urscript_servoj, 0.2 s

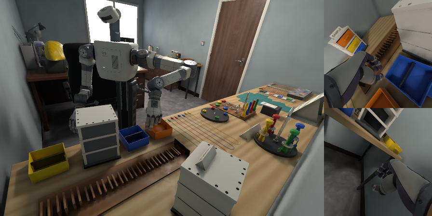R joints -5 15 -29 114 4 -47 7, 462 -48 726, 28 14 -95, 84 44 32, 30, tips 15 24 125, 20 69 125, 4 69 125, -12 70 122, -28 72 109. L joints 55 84 -66 116 48 -56 67, 514 413 896, 7 -8 -99, -94 -34 -4, 13, tips 15 -33 124, 24 -60 125, 6 -61 125, -10 -40 66, -21 -39 59. Torso joints 660. Base. Camera 1115 583 1314, -88 -16 -44, -22 97 8
servoj([-0.0923, 0.2581, -0.5008, 1.9967, 0.0718, -0.8237, 0.1268]) # right
rq_move(176) # right
set_thumb([0.015, 0.024, 0.125]) # right
set_index([0.020, 0.069, 0.125]) # right
set_middle([0.004, 0.069, 0.125]) # right
set_ring([-0.012, 0.070, 0.122]) # right
set_little([-0.028, 0.072, 0.109]) # right
servoj([0.9556, 1.4613, -1.1588, 2.0314, 0.8463, -0.9761, 1.1710]) # left
rq_move(220) # left
set_thumb([0.015, -0.033, 0.124]) # left
set_index([0.024, -0.060, 0.125]) # left
set_middle([0.006, -0.061, 0.125]) # left
set_ring([-0.010, -0.040, 0.066]) # left
set_little([-0.021, -0.039, 0.059]) # left
set_torso([0.660])
set_base([0.000, 0.000, 0.0000])

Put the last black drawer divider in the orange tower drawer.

set_thumb([0.015, 0.025, 0.125]) # right
set_middle([0.004, 0.070, 0.125]) # right
servoj([0.9511, 1.5200, -1.1593, 1.9524, 1.0235, -0.8133, 0.8557]) # left
rq_move(219) # left
set_middle([0.006, -0.062, 0.125]) # left
